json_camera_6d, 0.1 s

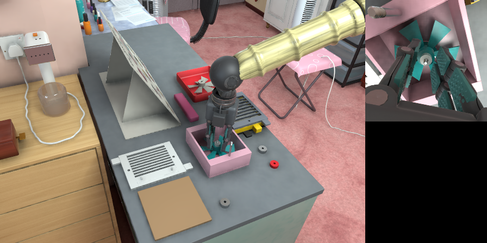R 104 56 935, -2 76 65, 96 21 -21, 28. Base. Camera 705, 2 -76 -65
{"arm": {"position": [0.104, 0.056, 0.935], "rotation": [0.294, -0.619, 0.728, 0.955, 0.209, -0.208], "gripper": 0.028}, "base": [0.000, 0.000, 0.000]}

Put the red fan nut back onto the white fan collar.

{"arm": {"position": [0.105, 0.043, 0.925], "rotation": [0.294, -0.619, 0.728, 0.955, 0.210, -0.208], "gripper": 0.028}, "base": [0.000, 0.000, 0.000]}
